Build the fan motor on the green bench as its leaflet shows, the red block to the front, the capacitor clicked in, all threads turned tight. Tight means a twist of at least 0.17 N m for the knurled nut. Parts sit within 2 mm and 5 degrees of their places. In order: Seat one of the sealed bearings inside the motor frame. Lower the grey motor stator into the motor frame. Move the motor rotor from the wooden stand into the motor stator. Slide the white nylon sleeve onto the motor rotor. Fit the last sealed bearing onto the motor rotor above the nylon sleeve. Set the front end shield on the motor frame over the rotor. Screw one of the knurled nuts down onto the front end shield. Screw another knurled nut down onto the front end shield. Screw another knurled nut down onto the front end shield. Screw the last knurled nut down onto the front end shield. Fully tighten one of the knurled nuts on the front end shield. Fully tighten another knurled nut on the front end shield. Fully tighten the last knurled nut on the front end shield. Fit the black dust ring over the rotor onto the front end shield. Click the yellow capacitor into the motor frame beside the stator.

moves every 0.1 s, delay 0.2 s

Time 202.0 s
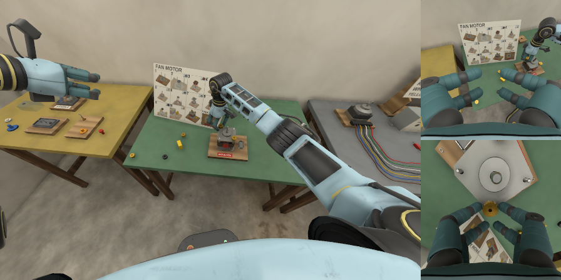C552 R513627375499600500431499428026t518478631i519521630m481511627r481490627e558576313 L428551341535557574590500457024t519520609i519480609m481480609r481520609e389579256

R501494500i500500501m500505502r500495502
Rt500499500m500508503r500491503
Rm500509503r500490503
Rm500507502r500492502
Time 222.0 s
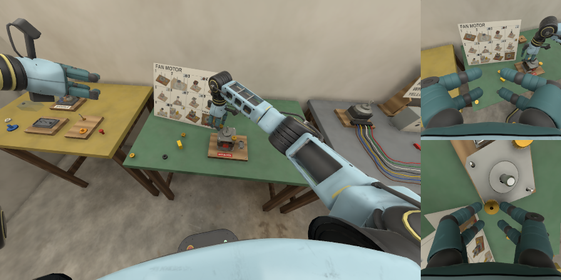C552 R512625374499600500461500408028t518478631i519522631m481520631r481480630e560575313 L428551341535557574590500457024t519520609i519480609m481480609r481520609e389579256

R501499494500472500500t500510496i500483494m500483494r500517494
R501499501500510501500t500518492i500473487m500473487r500526487
R501499506500544501500t500517493i500474488m500477489r500522489
R502499509500565500500t500516494i500476489m500487493r500513494
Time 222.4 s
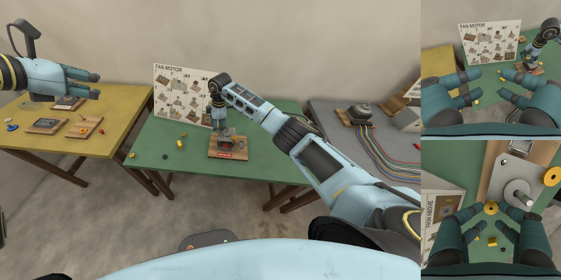C552 R512625371499600500517500401020t518482630i519518631m481511629r481489629e563575313 L428551341535557574590500457024t519520609i519480609m481480609r481520609e389579256

R505499510500576500500t500513496i500479492m500492497r500508497
R507499510500580500500t500511497i500482493m500494498r500505498
R509499509500581500500t500509497i500484494m500497499r500503499e490503498
R511500507499582500500t500506498i500488496m500499500r500500501
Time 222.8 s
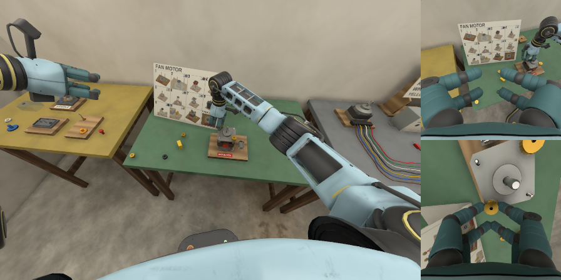C552 R512625374499600500453500412019t518483630i519518631m481506627r481494627e560575313 L428551341535557574590500457024t519520609i519480609m481480609r481520609e389579256

R513500504499582500500t500504499i500490497m500502501r500497501
R513500502499581500500t500503499i500493498m500504502r500495502
R513499500500575500500t500502500i500494499m500505502r500495502
R511500498500563500500i500496499m500504501
